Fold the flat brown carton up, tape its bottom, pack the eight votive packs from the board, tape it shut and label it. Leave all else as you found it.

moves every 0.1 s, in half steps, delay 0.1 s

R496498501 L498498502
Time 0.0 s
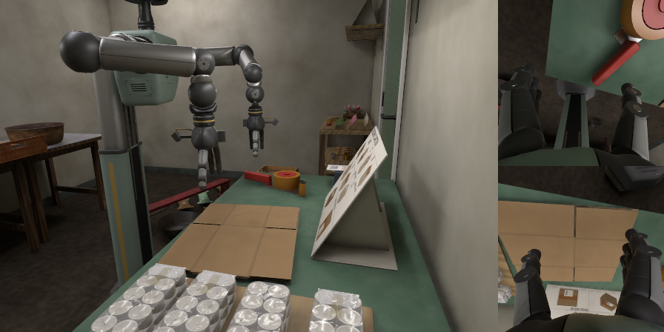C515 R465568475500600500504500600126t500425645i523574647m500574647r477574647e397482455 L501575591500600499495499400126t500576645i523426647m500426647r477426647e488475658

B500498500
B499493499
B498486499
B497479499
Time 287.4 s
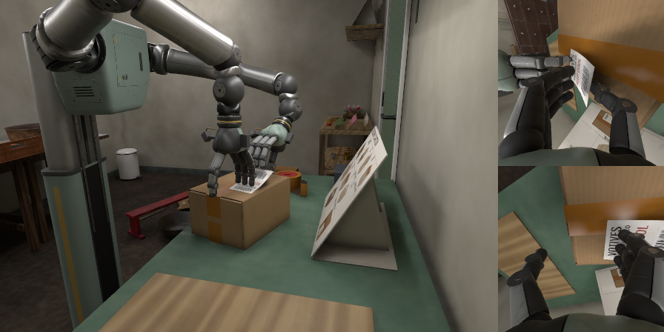C515 R484566447497600496556505582109t500435645i523563647m500562647r477563646e440459403 L504562475456562435535579551022t500521645i523482646m500481647r477481646e479494571

R493518495498502500500
R493526493
R496526497
R496524499
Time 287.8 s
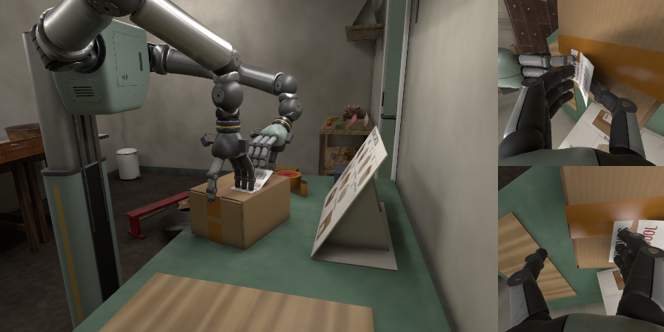C515 R483569446498600496557505582109t500435645i523564646m500563646r477563646e440460402 L504562475456562435535579551022t500521645i523482646m500481647r477481646e479494571

R496518499 Lt500499499
R498512500i500499501
R499510504r500499501
R501510506
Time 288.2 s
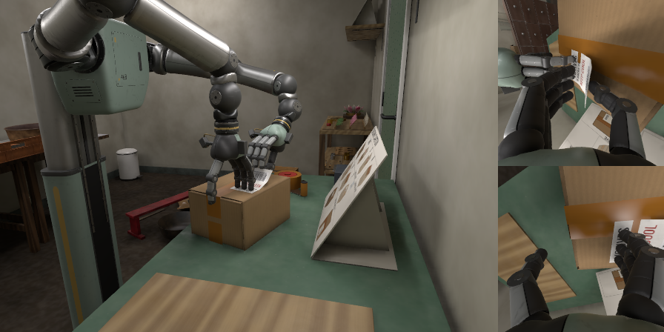C515 R483569446499600498557502582110t500436645i523564646m500563646r477563646e439461400 L503562475456562435535579551021t500520645i523482646m500481647r477481646e479494570

R504510511 Lt500501500
R507510516m500502500
R509510518
R507510516i500506500
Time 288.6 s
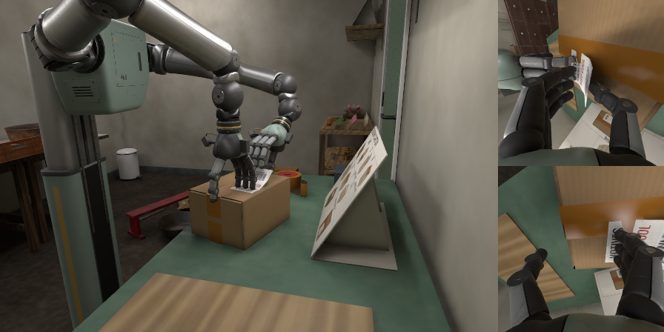C515 R484569447499600498557502582109t500435645i523556647m500562647r477563647e440461402 L503562475456562435535579551021t500520645i523482646m500481647r477481646e479494570

R506510513i500510499
R504510511i500514499
Ri500515498
Ri500516498
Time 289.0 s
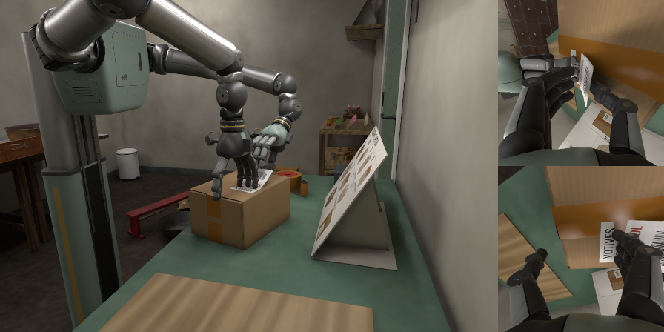C515 R486569449498600498557503582110t500435645i523556648m500563647r477563647e442461404 L503562475456562435535579551021t500521645i523482646m500481647r477481646e479494571

Ri500514498
Ri500507498
Ri500504499m500499500 L501500504
L504500509
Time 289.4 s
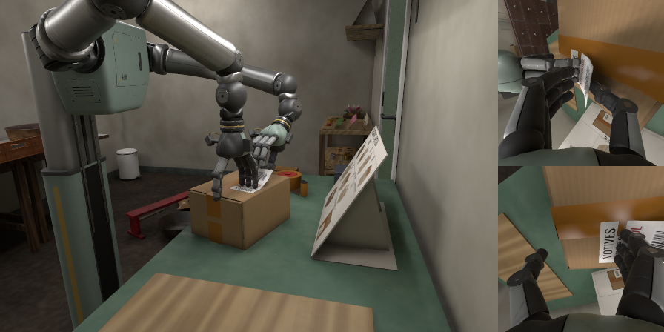C515 R486569449499600497557503582110t500436645i523565646m500564647r477563647e443461404 L503562475456562435535579551022t500521645i523482646m500481647r477481646e479494571

Ri500503499 L506500513
Ri500502499 L509500516
L510498520t500499500
Ri500499500 L507498518e502490500
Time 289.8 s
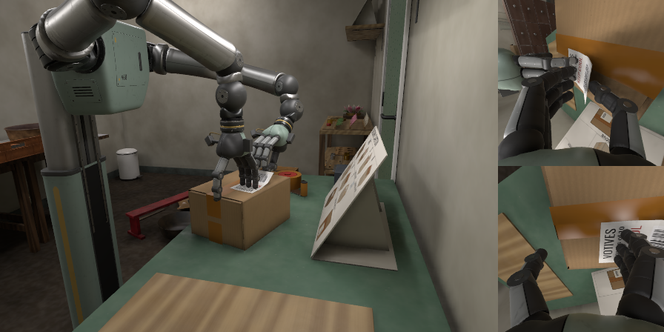C515 R486569450499600497557503582110t500435645i523567646m500563646r477563647e443461404 L505563478456562435535579551022t500521645i523482646m500481647r477481646e479494571

R498508502i500497501 L507500516e502490498
Ri500496501r500501500 L509498516
L510498520
L510498520
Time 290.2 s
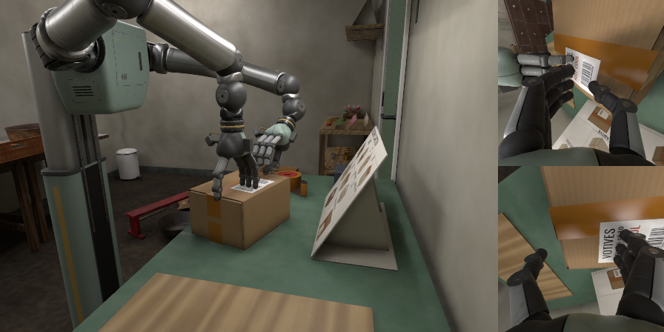C515 R486569450499600497557503582110t500435645i523565646m500563646r477562647e443461404 L507562481456562435535579551022t500521645i523482646m500481647r477481646e479492572

L507498516
L502498509
Ri500498501
Rr500502500
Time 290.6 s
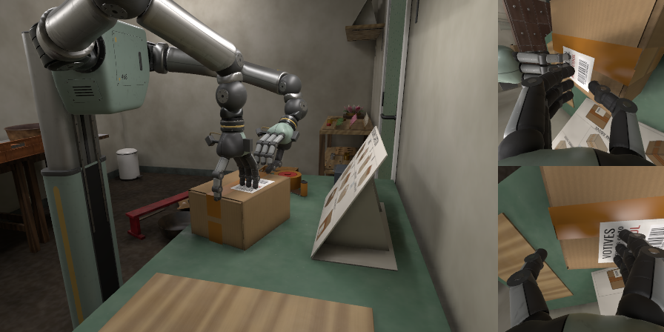C515 R486569450499600497557503582110t500435645i523564646m500563646r477562647e443461404 L509562483456562435535579551022t500521645i523482646m500481647r477481646e479491572

Ri500497501
R499508504 L504492511
R506508513 L517480530
R510508520 L527470542
R512510525m500501500 L528468546
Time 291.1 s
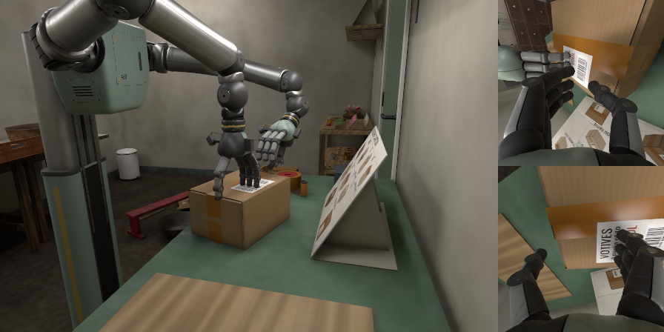C515 R487569451499600497557503582109t500435645i523559647m500562647r477564647e444461405 L512560487456562435535579551021t500521645i523482646m500481647r477481646e479489573

R514510525i500505500 L526468546500500502500
R514512525i500511499r500499500 L526468544
R513512527i500517498 L523472537
R515512527i500520498 L514482525
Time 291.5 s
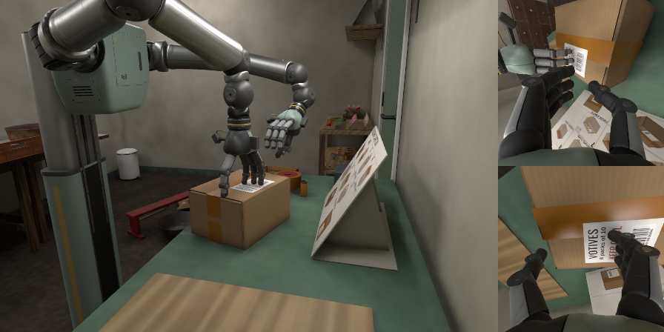C515 R490568455498600498557503582109t500435645i523549648m500563647r477563647e447462409 L518553496456561435535579551021t500521645i523482646m500481647r477481646e480484575

R517512530i500522497 L507490516
R516510532i500519497
R516510532i500512498
R514510531i500497501m500501500
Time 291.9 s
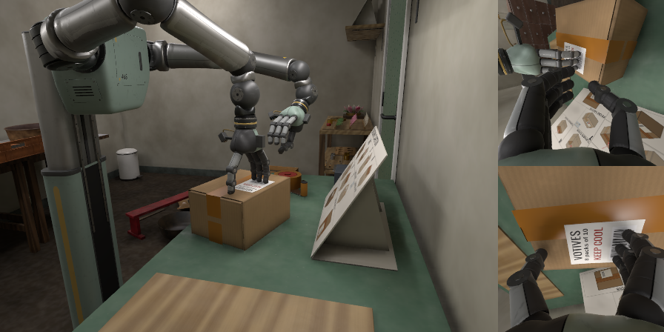C515 R494569461498600497557503582108t500436645i523571645m500562647r477560647e451462414 L520551499455561435535579551021t500521645i523482646m500481647r477481646e480482575

R512510525i500492502r500505500
R507510518m500501500
R502510511i500495501r500508500
Rr500509499
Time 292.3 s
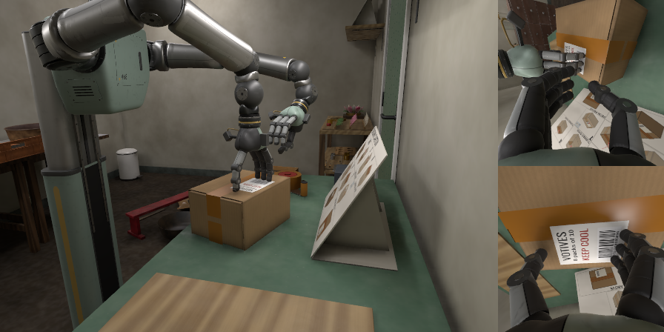C515 R497569465499600497558503582110t500435645i523565646m500563647r477557647e454463418 L520551499455561435535579551021t500521645i523482646m500481647r477481646e480481575

R499510504r500511499
Rr500512498
Rr500513498
hold
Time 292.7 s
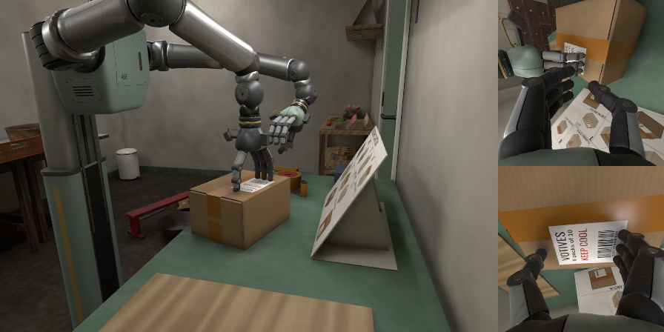C515 R497569465499600497558503582110t500435645i523563647m500563647r477565646e454463419 L520551499455561435535579551021t500521645i523482646m500481647r477481646e480482575

R496504501i500501500r500499500
R496476501r500494501e504480513
R494444501e496460509
R493422497
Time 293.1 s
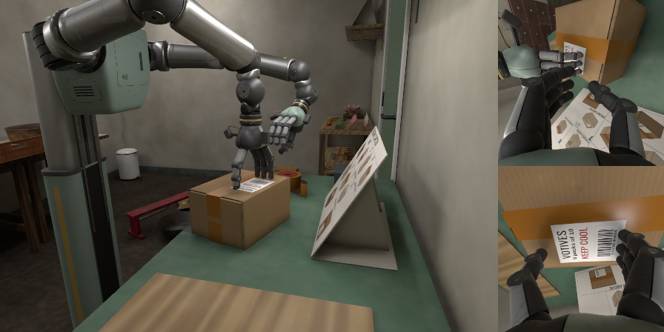C515 R497565465498600496557504582110t500435645i523563647m500563647r477566646e454461419 L520551498455561435535579551021t500521645i523482646m500481647r477481646e480482575

R489422492
R490420490500500500500
R490428490e480454496
R495456495e489462506
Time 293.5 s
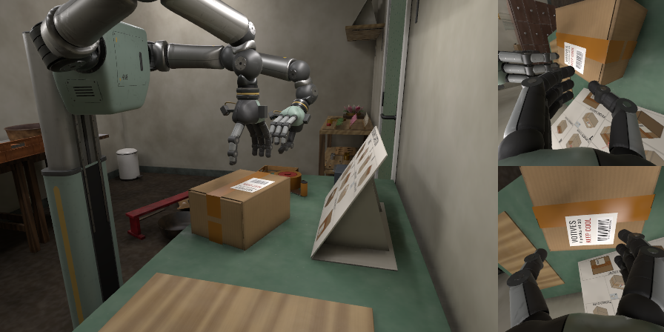C515 R495548463498600496557505582110t500435645i523563647m500563647r477564647e450452417 L520551499455561435535579551021t500521645i523482646m500481647r477481646e480481576

R496486499e500488508
hold
hold
hold
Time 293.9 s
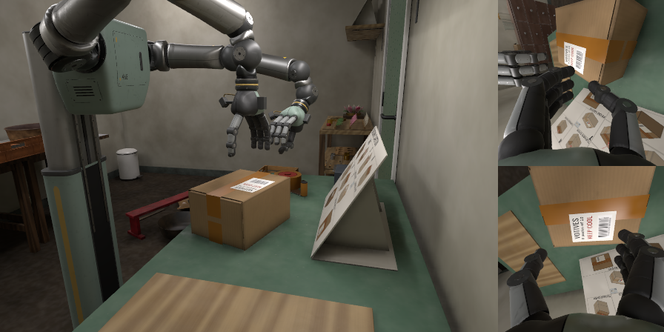C515 R495545463497600495557505582110t500435645i523563647m500563647r477564647e447447417 L520551499455561435535579551021t500521645i523482646m500481647r477481646e480481575

hold
hold
hold
hold
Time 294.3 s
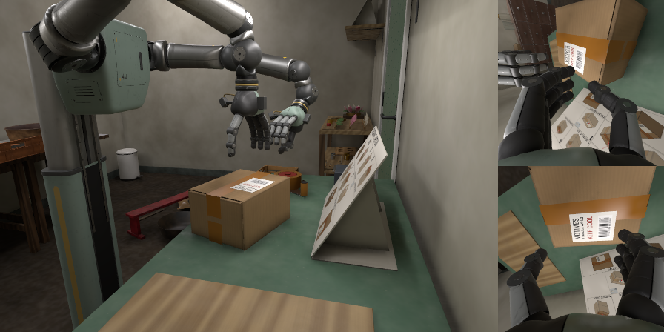C515 R495545463497600495557505582110t500435645i523563647m500563647r477564647e448447417 L520551499455561435535579551021t500521645i523482646m500481647r477481646e480481575

hold
hold
hold
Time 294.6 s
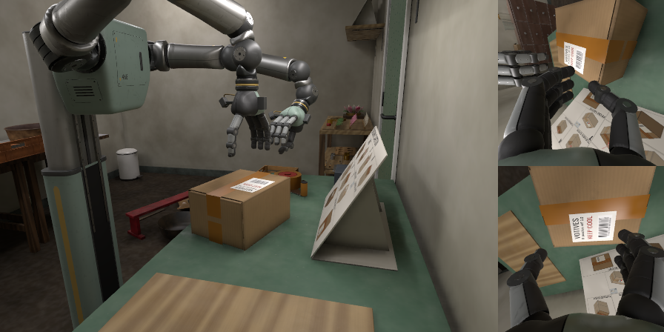C515 R495545463497600495557505582110t500435645i523563647m500563647r477564647e448447417 L520551499455561435535579551021t500521645i523482646m500481647r477481646e480481575

R498498502
done
